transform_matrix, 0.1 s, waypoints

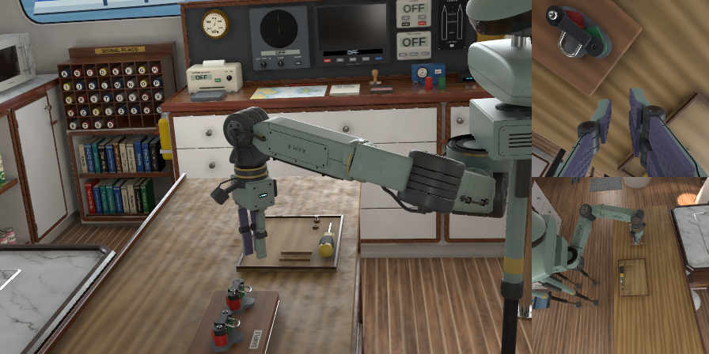R 692 131 111, 0 1 -100, 53 -85 -1, 19. Base. Camera 584 1419 685, 6 -95 -31, -100 -4 -7
matrix: 0.849 0.529 -0.002 0.692 0.529 -0.849 0.007 0.131 0.002 -0.007 -1.000 0.111; gripper: 0.019
base: 0.000 0.000 0.000

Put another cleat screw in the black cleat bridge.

matrix: 0.820 0.573 -0.003 0.651 0.573 -0.820 -0.005 0.017 -0.006 0.002 -1.000 0.101
